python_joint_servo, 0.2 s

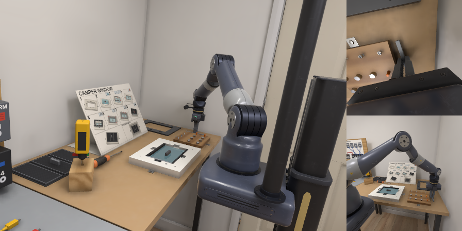R joints 56 67 53 0 60 -63, 391 -498 18, -1 0 -100, 12 -99 -1, 8. Torso joints 532. Base. Camera -28 899 481, 37 -90 -25, -91 -40 11
arm.servo_j([0.982, 1.168, 0.930, -0.006, 1.051, -1.098])
arm.gripper.move(0.008)
torso.move(0.532)
base.move(0.000, 0.000, 0.000)

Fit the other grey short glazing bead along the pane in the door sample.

arm.servo_j([0.980, 1.126, 0.938, -0.006, 1.084, -1.097])
arm.gripper.move(0.000)
